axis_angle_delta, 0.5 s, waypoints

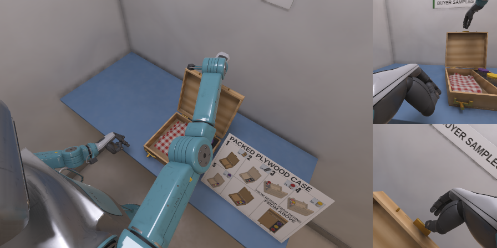R 766 -90 374, 33 8 -94, 94 7 33, 24, tips 15 27 125, 21 66 126, 4 67 126. L 359 124 102, 43 -61 -67, -90 -37 -24, 0, tips 21 -44 80, 17 -48 124, 6 -44 74. Base. Camera 152 -290 922, 48 25 -84, 54 -84 6

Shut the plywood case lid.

right position: -0.4 0.0 -2.7; rotation: -0.04 -0.30 -0.95 0.5; gripper: 2.3; thumb: 0.0 0.1 -0.1; index: 0.0 0.0 0.0; middle: 0.0 -0.1 -0.1
left position: 0.0 0.0 0.0; rotation: 0.52 0.47 -0.71 0.2; thumb: -0.1 0.0 0.1; index: 0.0 0.0 0.0; middle: 0.0 0.0 0.0
base: 0.0 0.0 0.0
